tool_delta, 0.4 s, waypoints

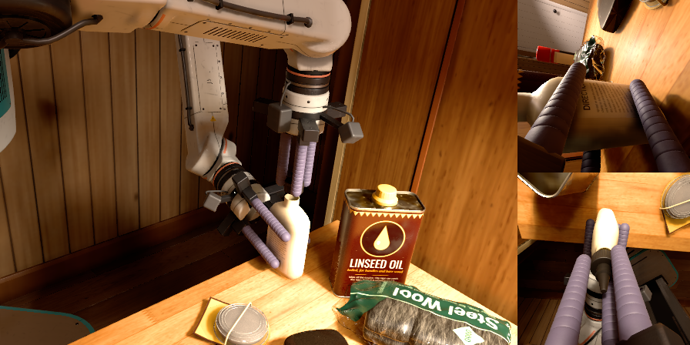R 90 384 730, 0 100 0, 6 0 -100, 29. L 90 494 713, 60 27 -76, -54 83 -13, 60. Camera 552, 4 45 89, 100 -9 0

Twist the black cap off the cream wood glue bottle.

R509492499500500504494 L500499500501500500521
